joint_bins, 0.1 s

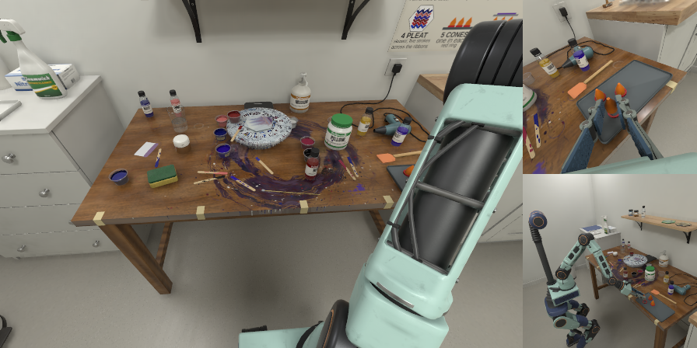R joints 33 36 -22 118 -42 -38 -146, 491 -447 76, 71 -42 -57, -50 -86 1, 25. Torso joints 256. Base. Head -4 45. Camera 1 129 615, 71 -5 -71, -7 -100 0

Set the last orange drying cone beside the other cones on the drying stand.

128 133 128 126 131 125 127 42 128 128 128 128 128 128
